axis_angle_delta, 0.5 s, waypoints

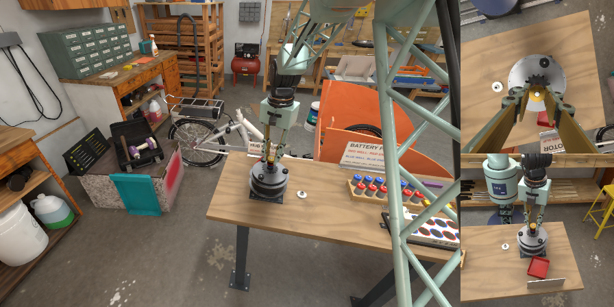R 760 326 199, 0 0 -100, 22 97 0, 32. Base. Camera 61 242 732, 74 29 -60, 36 -93 0

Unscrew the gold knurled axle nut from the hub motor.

position: 0.0 -0.1 0.5; rotation: 0.01 -0.02 1.00 24.0; gripper: 0.0
base: 0.0 -0.1 0.0
